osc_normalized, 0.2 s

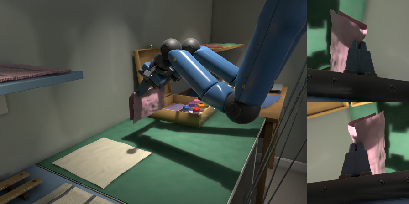R 593 -29 199, 63 2 -78, -78 -2 -63, 2. L 587 136 200, 63 1 -78, 78 2 63, 2. Base. Camera 8 875 426, 55 -79 -27, -82 -57 -1

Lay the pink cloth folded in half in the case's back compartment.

[0.114, -0.096, 0.011, 0.002, -0.043, 0.040, 0.97, 0.101, -0.100, 0.011, -0.001, -0.045, 0.038, 1.00, 0.000, 0.000, 0.000]
